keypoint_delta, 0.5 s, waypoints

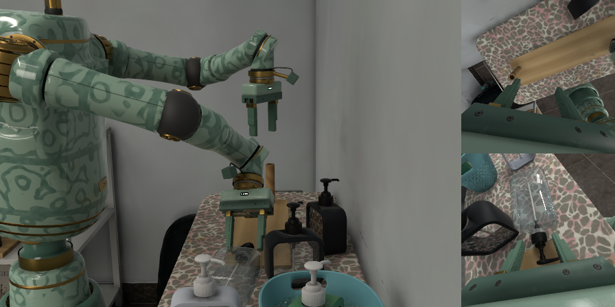R 16 454 1128, -9 76 -64, -96 10 25, 56. L 76 268 1461, 0 100 0, -65 0 -76, 70. Base. Camera 1260, -1 22 98, 100 3 0

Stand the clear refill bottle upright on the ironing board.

R498522484501501500500501499 L500500500 B500500500
